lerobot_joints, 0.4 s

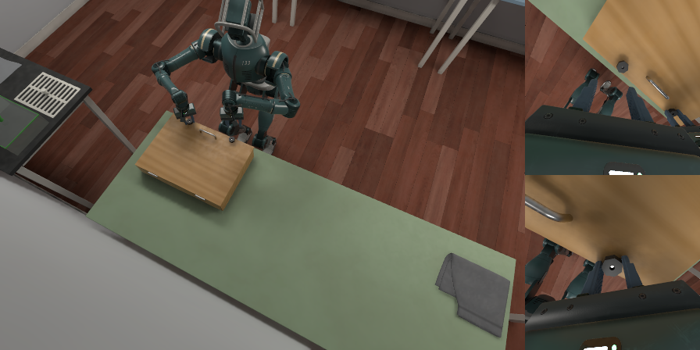R joints 82 36 -72 99 -95 103 17, 469 -147 913, 1 0 -100, 70 -71 0, 33. L joints 104 36 -78 95 104 -109 -89, 450 153 1044, -2 -1 -100, 47 -88 0, 53. Torso joints 308. Base. Camera 1111 656 2235, -36 -19 -91, -44 90 -1
{"right_j1.pos": 81.7, "right_j2.pos": 35.8, "right_j3.pos": -72.1, "right_j4.pos": 98.8, "right_j5.pos": -95.0, "right_j6.pos": 103.5, "right_j7.pos": 16.6, "right_grip.pos": 30, "left_j1.pos": 103.7, "left_j2.pos": 35.9, "left_j3.pos": -77.7, "left_j4.pos": 94.5, "left_j5.pos": 104.3, "left_j6.pos": -109.2, "left_j7.pos": -89.5, "left_grip.pos": 48, "t1.pos": 307.9, "forward.pos": 0.0, "left.pos": 0.0, "turn_left.pos": 0.0}

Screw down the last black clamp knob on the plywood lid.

{"right_j1.pos": 81.7, "right_j2.pos": 35.8, "right_j3.pos": -72.1, "right_j4.pos": 98.8, "right_j5.pos": -95.0, "right_j6.pos": 103.5, "right_j7.pos": 16.6, "right_grip.pos": 48, "left_j1.pos": 103.7, "left_j2.pos": 35.9, "left_j3.pos": -77.7, "left_j4.pos": 94.5, "left_j5.pos": 104.3, "left_j6.pos": -109.2, "left_j7.pos": -89.5, "left_grip.pos": 48, "t1.pos": 307.9, "forward.pos": 0.0, "left.pos": 0.0, "turn_left.pos": 0.0}
